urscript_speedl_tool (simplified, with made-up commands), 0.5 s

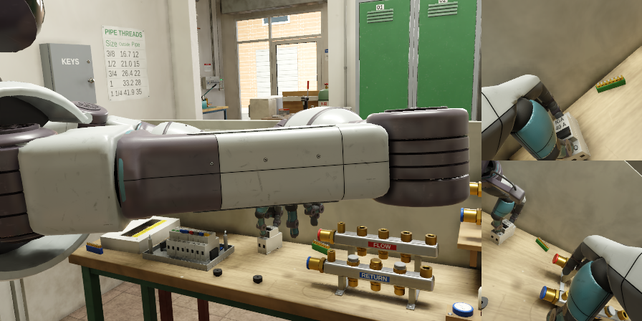R 142 368 1051, 1 100 0, 64 0 77, 48, tips 21 11 153, 21 105 155, 9 54 93. L 68 468 1319, 1 100 -1, -64 0 -77, 23, tips 21 -27 153, 24 -86 155, 9 -54 87. Base. Camera 1421, -1 19 98, 100 5 0

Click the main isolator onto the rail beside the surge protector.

right: speedl(in_tool([0.000, 0.000, 0.000, 0.00, 0.00, 0.00]), a=5)
right: rq_move(153)
right: set_thumb([0.000, 0.000, 0.000])
right: set_index([0.000, 0.000, 0.000])
right: set_middle([0.000, 0.000, 0.000])
left: speedl(in_tool([-0.008, 0.030, -0.077, 0.00, 0.00, 0.00]), a=5)
left: rq_move(239)
left: set_thumb([0.000, 0.000, 0.000])
left: set_index([0.000, 0.000, 0.000])
left: set_middle([0.000, 0.000, -0.010])
set_base([0.000, 0.000, 0.000])
